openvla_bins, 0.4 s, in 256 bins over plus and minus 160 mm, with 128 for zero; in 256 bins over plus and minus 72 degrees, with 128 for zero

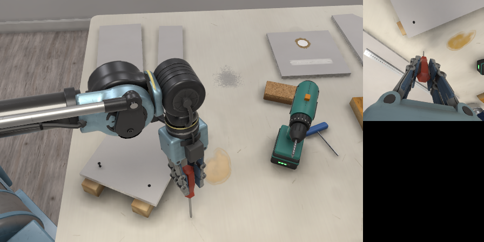R 15 126 786, 8 73 68, 84 -41 34, 25. Camera 848, 0 -64 -77

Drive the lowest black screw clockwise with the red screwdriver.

128 126 125 128 128 128 1
